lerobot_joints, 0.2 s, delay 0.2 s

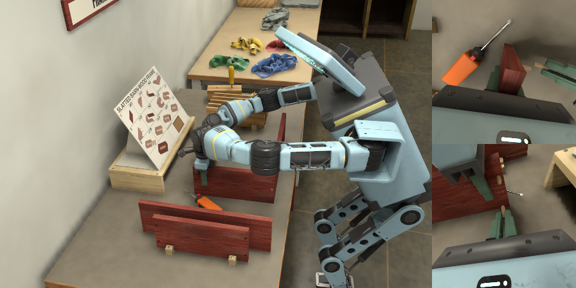R joints 97 19 -72 63 113 -50 -60, 648 22 72, 11 84 -53, 99 -13 0, 6. L joints 123 15 -104 63 -81 80 40, 628 108 71, 0 0 -100, -13 -99 0, 19. Torso joints 367. Base. Camera 431 1433 1117, 9 -83 -55, -100 -9 -3
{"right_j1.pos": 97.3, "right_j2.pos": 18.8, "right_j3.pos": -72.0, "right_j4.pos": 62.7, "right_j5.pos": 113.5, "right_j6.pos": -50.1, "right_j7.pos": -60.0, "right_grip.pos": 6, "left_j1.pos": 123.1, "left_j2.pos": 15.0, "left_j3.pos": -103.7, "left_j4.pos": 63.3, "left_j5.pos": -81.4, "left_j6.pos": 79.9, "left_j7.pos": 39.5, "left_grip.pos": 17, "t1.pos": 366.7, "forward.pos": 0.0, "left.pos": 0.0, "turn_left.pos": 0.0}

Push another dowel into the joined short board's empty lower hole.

{"right_j1.pos": 95.8, "right_j2.pos": 15.7, "right_j3.pos": -70.4, "right_j4.pos": 59.0, "right_j5.pos": 113.9, "right_j6.pos": -48.9, "right_j7.pos": -62.9, "right_grip.pos": 0, "left_j1.pos": 123.1, "left_j2.pos": 15.4, "left_j3.pos": -103.5, "left_j4.pos": 63.7, "left_j5.pos": -81.3, "left_j6.pos": 79.5, "left_j7.pos": 39.0, "left_grip.pos": 0, "t1.pos": 366.8, "forward.pos": 0.0, "left.pos": 0.0, "turn_left.pos": 0.0}
